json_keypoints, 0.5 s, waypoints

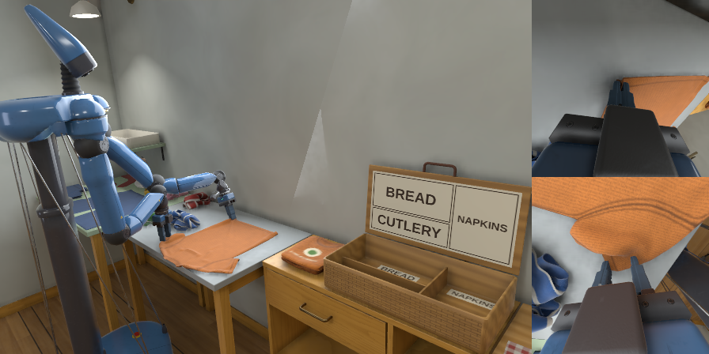R 297 64 816, 0 0 -100, -65 -76 0, 37. L 650 121 824, 15 -34 -93, 38 -85 37, 4. Base. Camera 213 -1698 1547, 32 91 -27, 93 -35 -7
{"right": {"points": [296.9, 63.9, 935.7, 315.8, 85.4, 815.8, 278.8, 42.5, 815.7]}, "left": {"points": [630.9, 161.7, 934.8, 653.9, 110.8, 828.0, 645.1, 130.8, 819.2]}, "base": [0.0, 0.0, 0.000]}

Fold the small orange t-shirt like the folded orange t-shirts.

{"right": {"points": [295.8, 62.8, 931.3, 314.9, 84.5, 811.6, 278.7, 42.4, 811.1]}, "left": {"points": [632.1, 161.0, 935.0, 653.9, 111.9, 827.2, 646.4, 128.9, 819.8]}, "base": [-0.3, -0.1, 0.000]}
